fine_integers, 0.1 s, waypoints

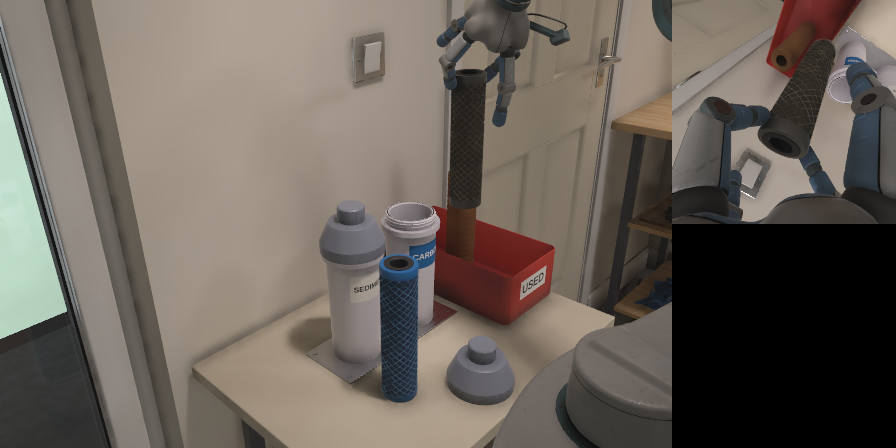R 446 -422 464, 48 -26 -84, 48 88 1, 53, tips 0 -35 156, 98 0 155, 0 37 157, -98 0 156. Camera 6 592 716, 53 -73 -43, -82 -57 -5
44630,-42157,46360,6411,24954,-1824,5271,0,-3462,15601,9786,0,15529,0,3709,15721,-9752,0,15615

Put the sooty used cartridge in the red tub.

40781,-47851,39929,7959,24482,-2399,3850,0,-1065,14609,9735,0,15552,0,-95,13723,-9740,0,15623
